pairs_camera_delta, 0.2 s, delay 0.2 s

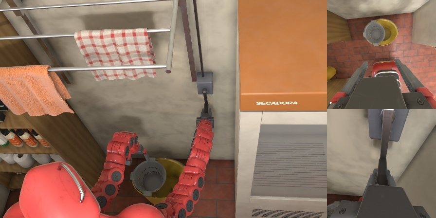R 217 9 1748, 17 -48 86, 98 -2 -20, 22. L -122 256 1759, 16 53 84, 98 -1 -18, 80. Camera 2384, -16 -52 -84

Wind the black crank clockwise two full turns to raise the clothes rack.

R: position x=-8 y=+1 z=+1 rotation rx=+0.2 ry=+0.0 rz=+0.1 grip=-6 | L: position x=-1 y=+0 z=+0 rotation rx=+0.0 ry=+0.1 rz=-0.1
